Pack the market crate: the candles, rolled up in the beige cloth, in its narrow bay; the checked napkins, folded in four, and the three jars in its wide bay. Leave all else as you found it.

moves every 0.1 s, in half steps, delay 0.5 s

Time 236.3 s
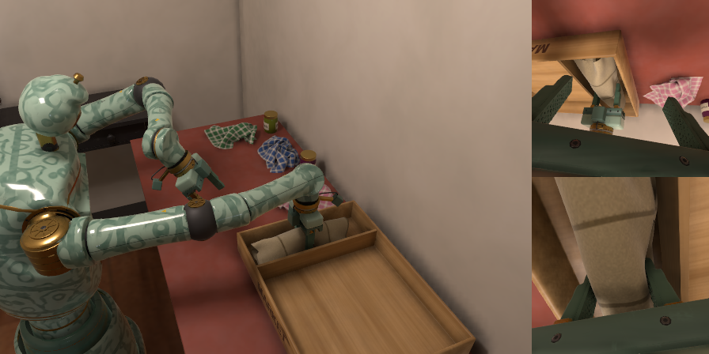C537 R525719464500600500537500407051e463664427 L470686469557582499503499600110e415642538

R497488499 L512500512500502504500
R498488501 L510500513500502504500
R498488501 L509500511500502504500
R498490501 L511498510499502503500
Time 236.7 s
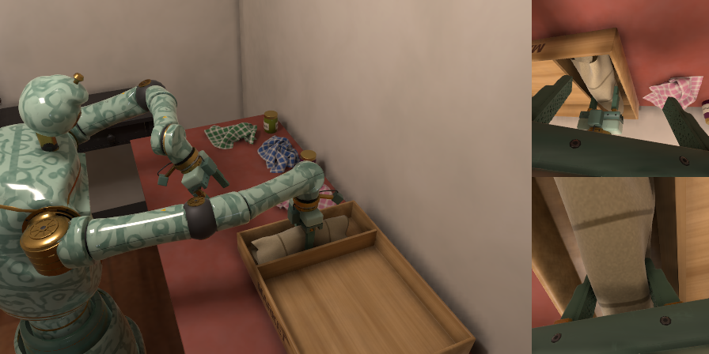C537 R525717464500600500537500407051e462663427 L472686471554584498505499600110e416644539

R497492499 L506498506499502503500
hold
hold
hold
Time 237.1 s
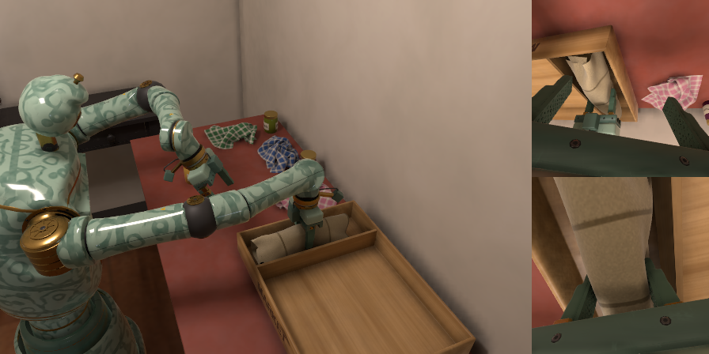C537 R525715464500600500537500407051e462662427 L475686474551586497506499600110e416646540

R495486507508500502500
R492474514517500506500
R489468516521500508500
R487468517521500508500
